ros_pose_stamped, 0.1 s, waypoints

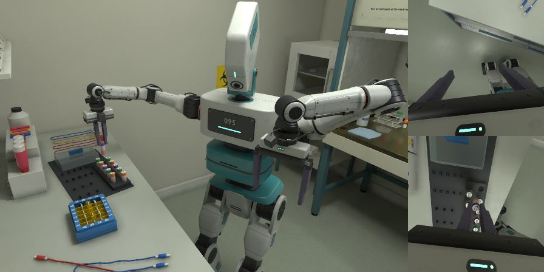R 267 -635 160, 0 0 -100, -95 30 0, 20. L 342 278 280, 0 0 -100, 0 -100 0, 128. Base. Camera 1074 496 781, -76 -50 -41, -56 83 2
right_pose: {position: {x: 0.2672, y: -0.6351, z: 0.1604}, orientation: {x: -0.591, y: 0.806, z: -0.002, w: 0.000}}
right_gripper: {position: 0.0203}
left_pose: {position: {x: 0.3419, y: 0.2777, z: 0.2795}, orientation: {x: -1.000, y: 0.000, z: 0.000, w: 0.000}}
left_gripper: {position: 0.1280}
base: {forward: 0.0000, left: 0.0000, turn_left: 0.000}

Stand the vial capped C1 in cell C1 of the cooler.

right_pose: {position: {x: 0.3183, y: -0.5827, z: 0.1698}, orientation: {x: -0.593, y: 0.805, z: 0.000, w: 0.000}}
right_gripper: {position: 0.0000}
left_pose: {position: {x: 0.3430, y: 0.2766, z: 0.2801}, orientation: {x: -1.000, y: 0.000, z: 0.000, w: 0.000}}
base: {forward: 0.0000, left: 0.0000, turn_left: -0.001}
